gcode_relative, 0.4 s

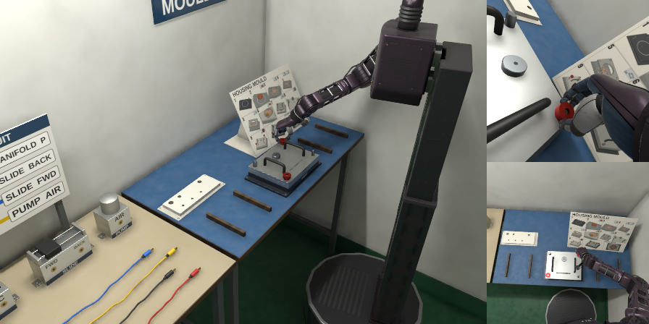R 459 -119 76, 0 0 -100, 98 19 0, 21, tips 6 22 103, 21 54 105, 3 56 105, -8 36 47, -19 35 43. Base. Camera 1 1423 1070, 32 -76 -57, -92 -38 0

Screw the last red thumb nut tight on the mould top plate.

G91 G1 X-0.2 Y0.3 Z0.3 A-0.3 B-0.1 C-3.9 S5.6
M100 (index) -0.1 -0.7 -1.7
M100 (middle) 0.6 2.4 1.3
